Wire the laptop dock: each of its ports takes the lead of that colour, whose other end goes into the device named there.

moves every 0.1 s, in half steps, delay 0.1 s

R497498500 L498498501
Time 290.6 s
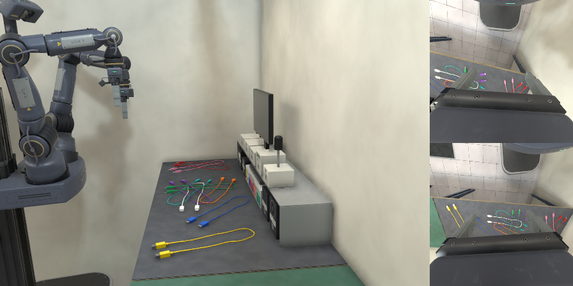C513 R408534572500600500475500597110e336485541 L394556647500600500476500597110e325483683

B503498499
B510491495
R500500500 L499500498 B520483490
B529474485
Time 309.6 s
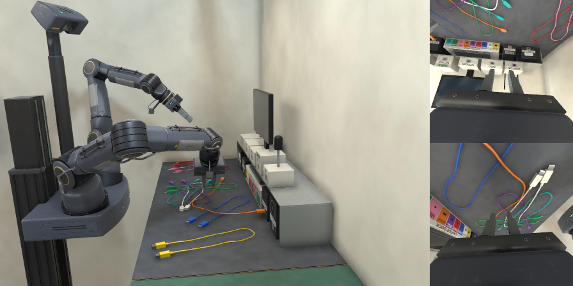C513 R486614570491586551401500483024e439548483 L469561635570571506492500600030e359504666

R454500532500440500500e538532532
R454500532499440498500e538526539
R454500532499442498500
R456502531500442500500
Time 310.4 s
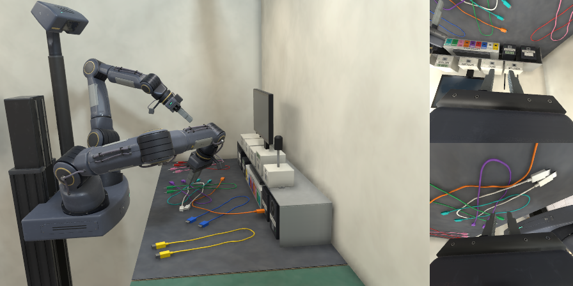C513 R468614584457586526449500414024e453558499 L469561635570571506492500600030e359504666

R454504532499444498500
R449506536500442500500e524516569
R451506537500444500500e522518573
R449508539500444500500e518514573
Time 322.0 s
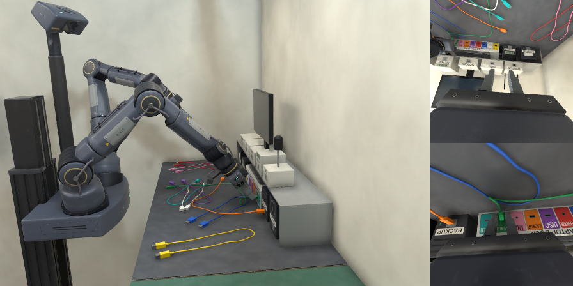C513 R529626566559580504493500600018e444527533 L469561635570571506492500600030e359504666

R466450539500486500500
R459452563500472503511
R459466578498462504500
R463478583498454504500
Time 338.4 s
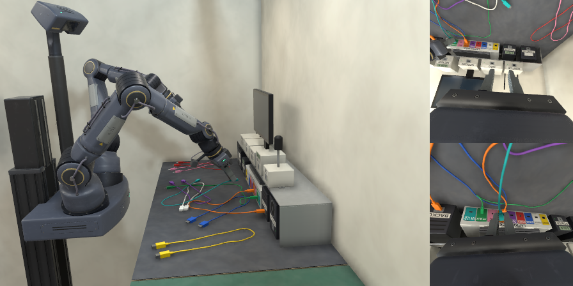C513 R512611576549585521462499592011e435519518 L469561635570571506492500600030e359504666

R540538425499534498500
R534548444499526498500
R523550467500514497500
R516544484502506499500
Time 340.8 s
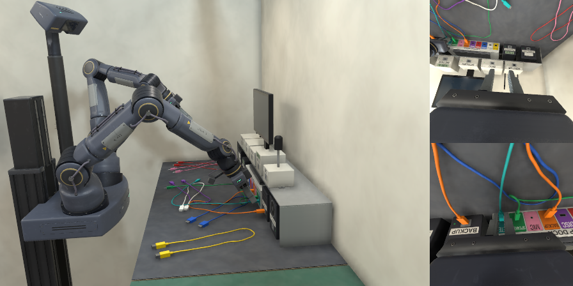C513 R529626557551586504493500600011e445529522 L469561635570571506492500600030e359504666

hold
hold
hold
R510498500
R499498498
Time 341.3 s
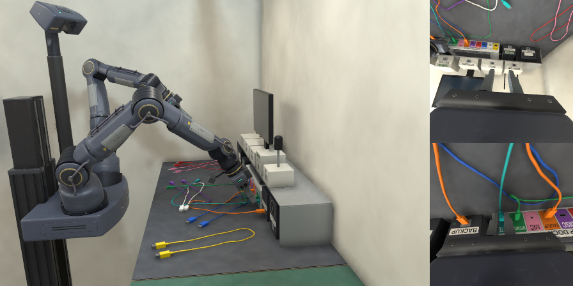C513 R529626557551586504492500600011e446530521 L469561635570571506492500600030e359504666

R494498499
hold
R497496500
hold
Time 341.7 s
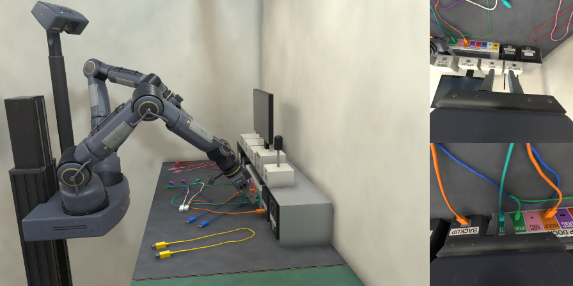C513 R529626557553585505492499600011e445528522 L470561635570571506492500600030e360504666

R497496500500500500510
R497496500500500500509
hold
hold
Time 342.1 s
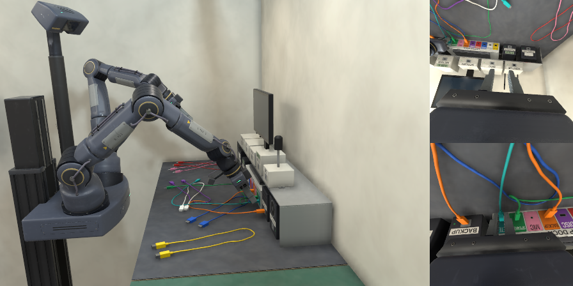C513 R529626557553585505492499600015e445528522 L469561635570571506492500600030e359504667

R496494498 L497502500500498500500
R489480498 L496516501500488500500
R478460496 L494534502500474503500
R461438491498498501500 L491550501499458506500
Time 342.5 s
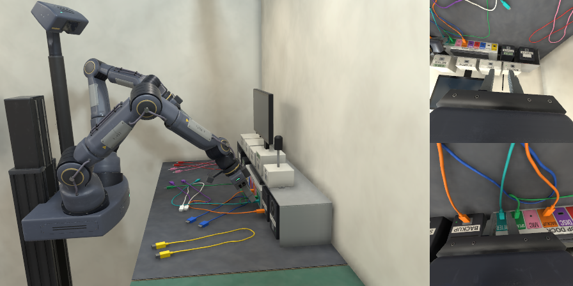C513 R528623557553585504492499600020e443527522 L469563635569571510486500599030e360503666

R447428484500496503500 L488560504499446506500
R433430474499494506500 L487560502497440507500
R425440467499494508500 L485556503496440505500
R422448462499494508500e430464446 L485552503495440506500
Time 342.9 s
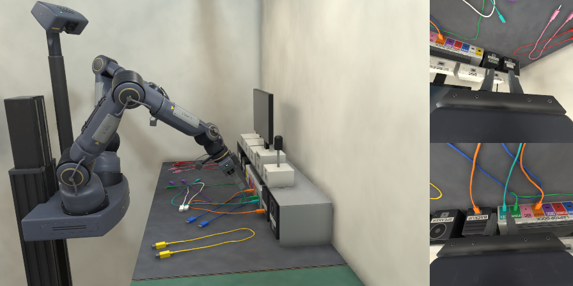C513 R517609553551586505489500599020e432518515 L467575636558575533451500587030e372500660

R420450456500492510500e426468447 L485552503495438506500
R424450451500492510500e423470454 L486550500493440505500
R428446450498492511500 L484550499493438505500
R431444448498492511500 L483548500493438505500
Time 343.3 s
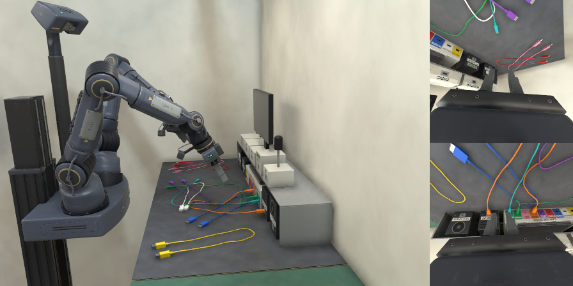C513 R503600545546589507485500599020e417510505 L465585637539578549422500562030e388499649

R437442449498490511500 L484548499492440503500
R440440447498490511500 L484548499494442502500
R442438446497492510500 L483548497493442500500
R442438443497492510500 L485552496491440501500
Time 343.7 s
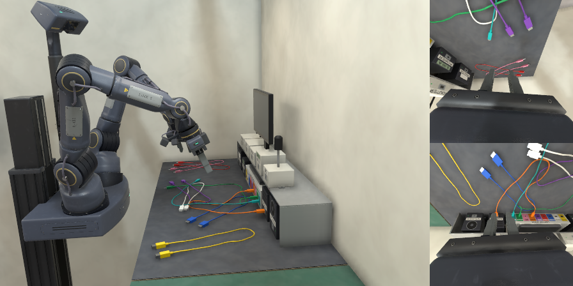C513 R488587532538592509478500598020e400505501 L461597636510581557402500517030e402502640

R439438445499492508500 L485552496492440499500
R437440446499494508500 L485556496492442499500
R437442449499494508500 L485556493492444499500
R444450456 L487558492493448497500
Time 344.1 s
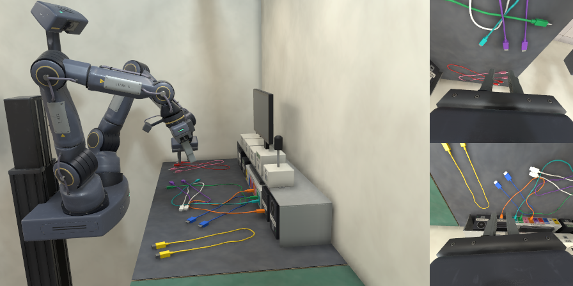C513 R477576522533594509474500596020e383501503 L459607635489584553402500480030e413507634

R455462464498498504500 L490554493495456496500
R463470472 L492548496496470498500
R473480482 L496538498497486500500
R487488492 L497522500
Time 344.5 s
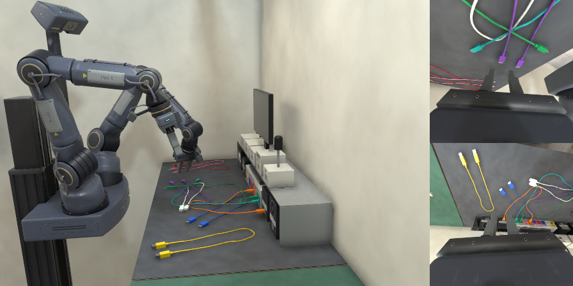C513 R468567514530595509471500596020e372500507 L457618634475586544414500450030e421513632

L498508501
L498500501499500498500
hold
hold
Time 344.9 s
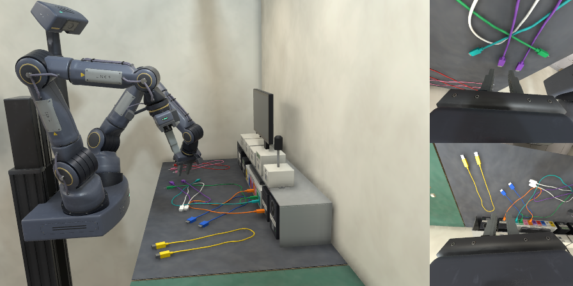C513 R466566513530595509472500596020e371500508 L457622633474587543415500448030e423514631

hold
hold
R497500502
hold
R497498502
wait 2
L498508501500506500500
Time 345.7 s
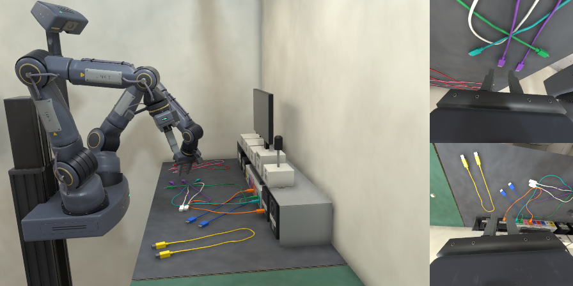C513 R466566513530595509472500596020e371500508 L457621633474587542415500448030e423514631

L500518503500514500500
L500526503500518500500
L500528503500518500500
L500526503500512500500
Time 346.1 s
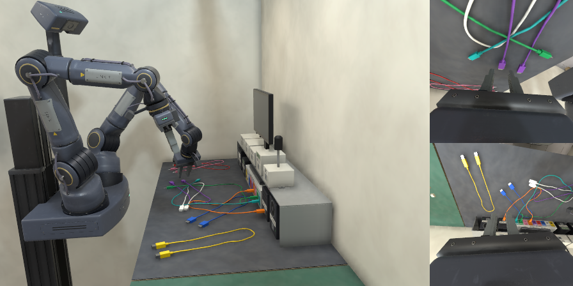C513 R466566513530595509472500596020e371500508 L457625634477587545411500455030e424515630

L498524501
L497518502
L498512501
hold
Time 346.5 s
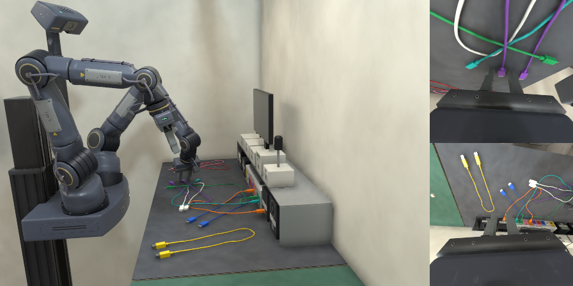C513 R466566513530595509472500596020e371500508 L457630634480587546408500460030e426517628

hold
L498498501500500500470
hold
hold
hold
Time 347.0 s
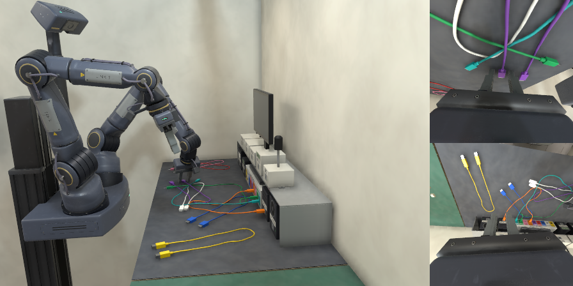C513 R466566513530595509472500596020e371500508 L457631634479586546409500460030e427517628

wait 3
L498500501
hold
hold
L500476500
L507452495499504498500
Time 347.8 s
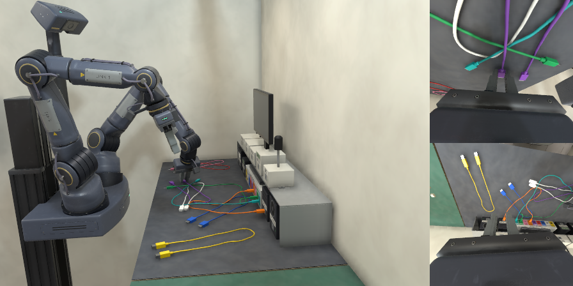C513 R466566513530595509472500596020e371500508 L457630634479586546409500460015e427517628

L526440484502520499500
L545442473503538500500
L559456463504548502500
L568472457506552501500
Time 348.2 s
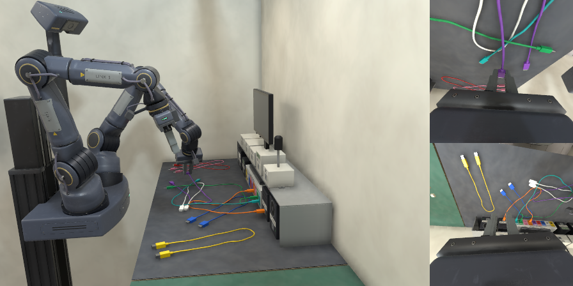C513 R466566513530595509472500596020e371500508 L464619630488586550403500477015e422513628

L567484453504554499500
L563486453504554499500
L560484453503556498500
L558486454503556498500
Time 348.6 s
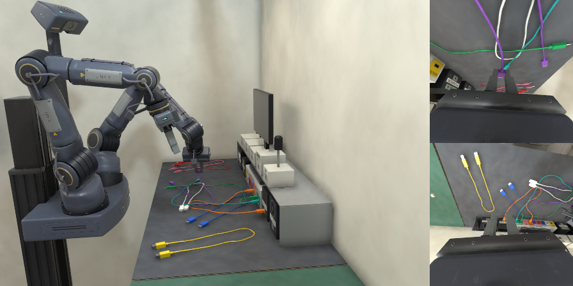C513 R466566513530595509472500596020e371500508 L478615620508584553401499516015e423515623

L555484454503556498500
L557484452503556498500e505506497
L556486455505554497500e507506503
L560488457503556498500e508506504
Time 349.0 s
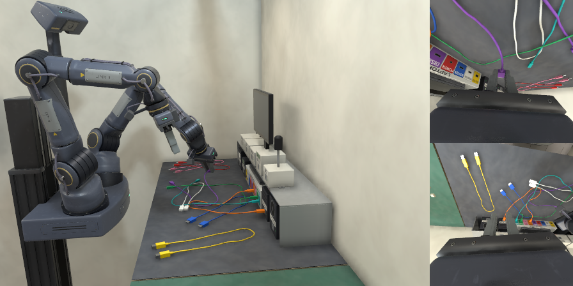C513 R466566513530595509472500596020e371500508 L489612611527583549413500549015e423516621

L562486456502556496500e506504505
L564486459502556496500
L568490462502556496500
L569496463501554494500
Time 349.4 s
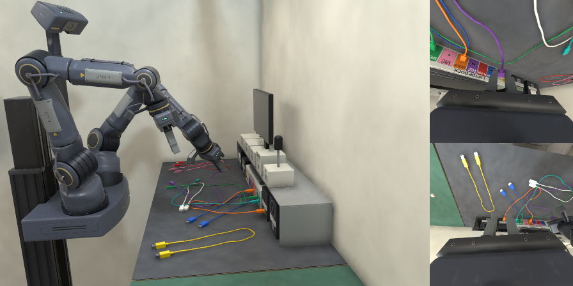C513 R466566513530595509472500596020e371500508 L504610601548581534444499583015e425517622

L567516467501552494500
L562536473501552494500
L548554481499546496500
L534562489499538496500
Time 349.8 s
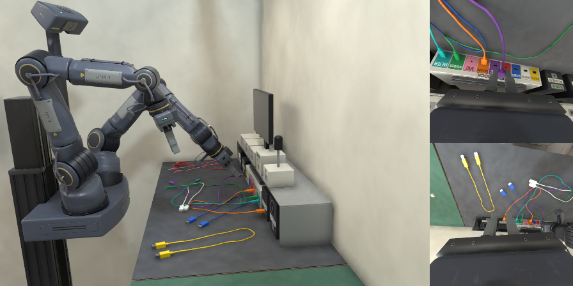C513 R466566513530595509472500596020e371500508 L516613594559579517474499597015e431522624

L521560495499524498500
L512548499
L506526501
L504506502
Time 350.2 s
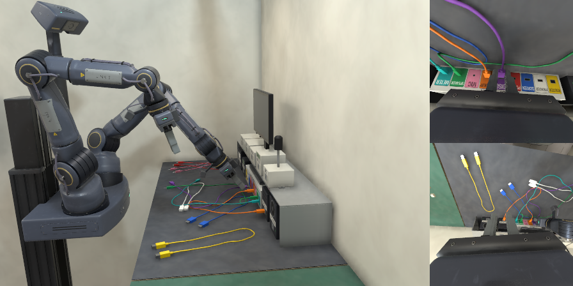C513 R466566513530595509472500596020e371500508 L522626592562578505492500600015e437528624

hold
L500498503
hold
hold
L498498501
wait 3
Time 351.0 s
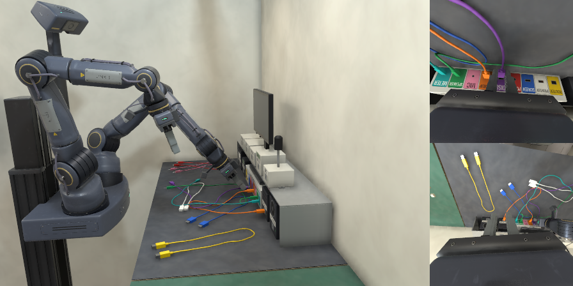C513 R466566513530595509472500596020e371500508 L523626593562578505492500600015e437529624

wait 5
L500498503
hold
hold
hold
L502500503501502504500
L508500504500504507500
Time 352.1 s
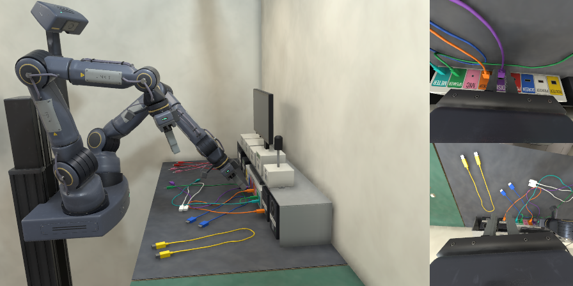C513 R466566513530595509472500596020e371500508 L523626593562578505492500600015e437530624

L512500504499504506500
L512500504
L513498501
L514500502
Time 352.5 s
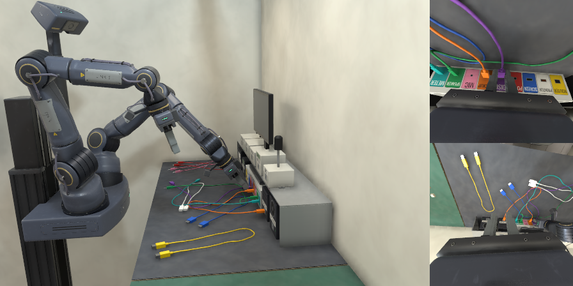C513 R466566513530595509472500596020e371500508 L526626593559580503494500600015e439532628

L520500503
L522500504
L527500503
L531500505
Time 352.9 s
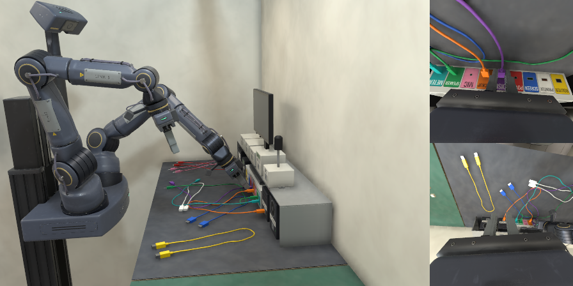C513 R466566513530595509472500596020e371500508 L527626593558581504494500600015e440534628

hold
hold
hold
L528500505
L530500504
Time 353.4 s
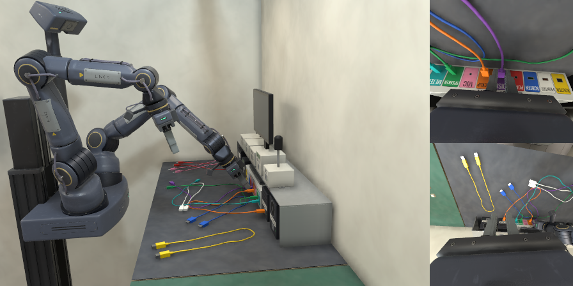C513 R465566513530595509472500596020e371500508 L528626593557582504494500600015e441535629

L531500505
hold
hold
L512500504
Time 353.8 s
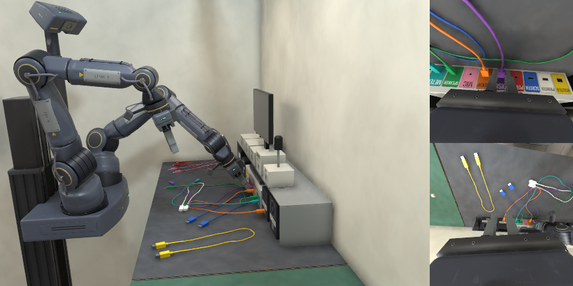C513 R465566513530595509472500596020e371500508 L528626593557582504493499600015e442535629

L497500502
L494500502
hold
hold
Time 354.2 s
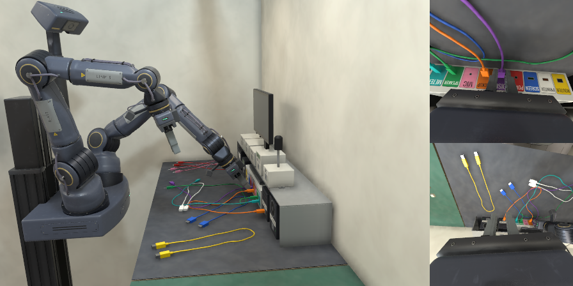C513 R467566513529595509472500596020e371500508 L528626593559581504494500600015e440533628

L496500501500500500510
L496500501500500500509
hold
hold
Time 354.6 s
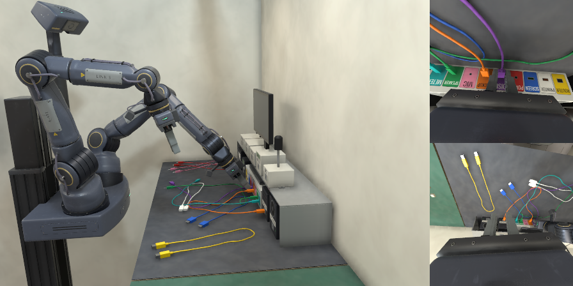C513 R466566513530595509472500596020e371500508 L528626593560580504494500600015e440533627

hold
L497496502
L496494501
L486480500
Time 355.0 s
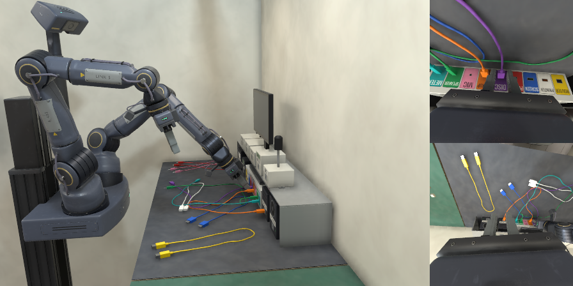C513 R466566513530595509472500596020e371500508 L527627593559580504494500600024e440533627

L473462500500504500500e481472518
L459454497500520500500e474462540
L449458494500536503490
L448468493501548504500
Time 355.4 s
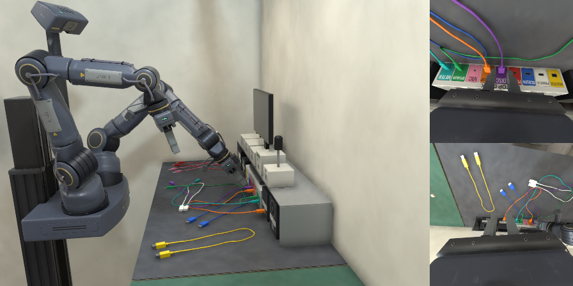C513 R466566513530595509472500596020e371500508 L522620593559580500500500600024e436527631

L448478493501556504500
L450488491501558504500
L453490492500558503500
L453494492501558502500
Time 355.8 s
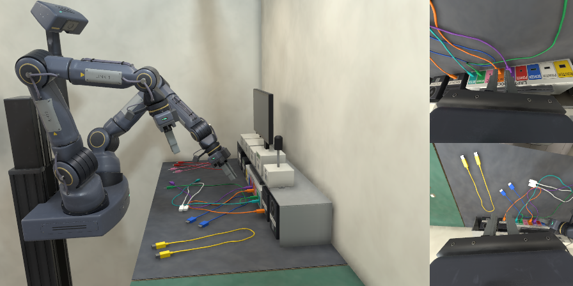C513 R466566513530595509472500596020e371500508 L512615591553582480536500593014e432524647

L454496493501558502500
L453498492502558503500
L452500495502558503500
L454500493501558502500e508562563
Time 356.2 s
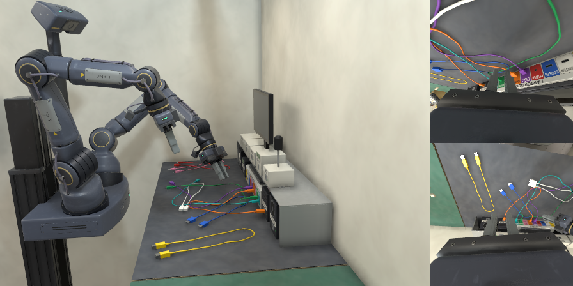C513 R466566513530595509472500596020e371500508 L502615589539583461571500571014e432531664

L452500495501558502500e511564554
L452502497503558500500
L452502497503558500500
L449502497504558502500
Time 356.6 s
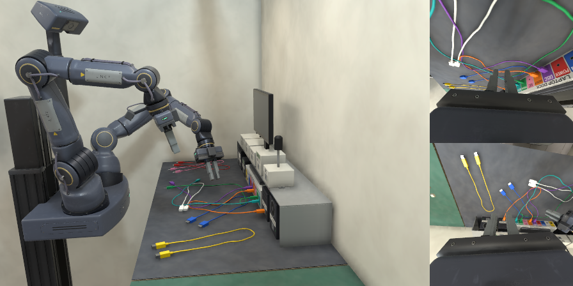C513 R466566513530595509472500596020e371500508 L493615589520584450593500536014e433543676

L450502499504558502500
L446502499503558500500
L443506503503556500500
L446508506502552499500
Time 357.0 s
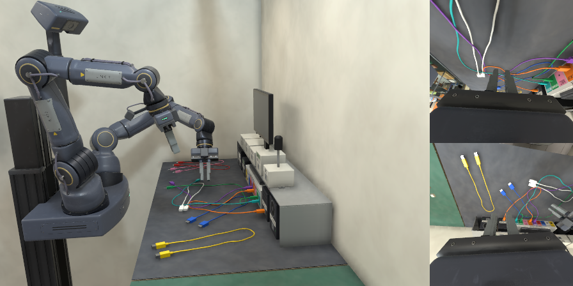C513 R466566513530595509472500596020e371500508 L482615588497586448600500495014e435550678

L457514508502542499500e510528503
L471522508502528499500
L485530506503516500500
L495520503
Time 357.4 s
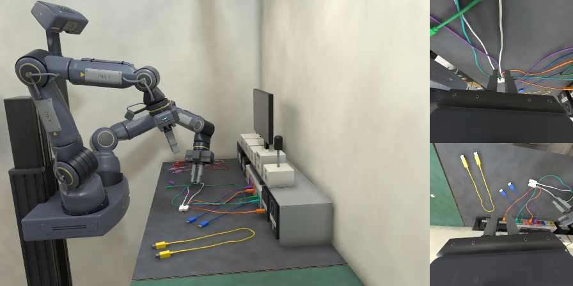C513 R466566513530595509472500596020e371500508 L473619590483586453594500465014e437555679

hold
hold
hold
hold
L496510501
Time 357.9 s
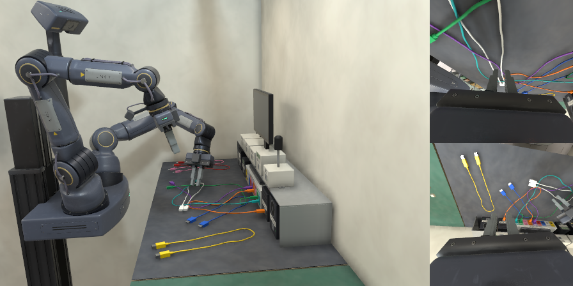C513 R466566513530595509472500596020e371500508 L473621590481587454593500463014e438557679

L494520502
L493528500
L494530499
L496528501
